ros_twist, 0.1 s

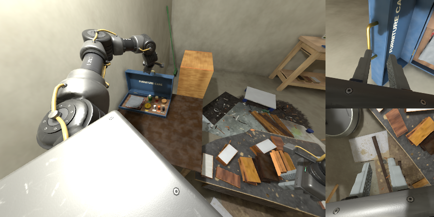R 452 -231 293, 0 -1 -100, 100 0 0, 29. L 593 669 306, 35 53 -77, -80 -26 -54, 28. Head 44 50. Camera 105 54 765, 46 45 -77, 69 -72 0

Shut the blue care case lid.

right_twist: {linear: {x: 0.000, y: 0.000, z: 0.000}, angular: {x: 0.00, y: 0.00, z: 0.00}}
right_gripper: {position: 0.029}
left_twist: {linear: {x: 0.036, y: 0.020, z: -0.005}, angular: {x: 0.06, y: -0.37, z: 0.52}}
left_gripper: {position: 0.026}
head: {pan: 0.00, tilt: 0.00}
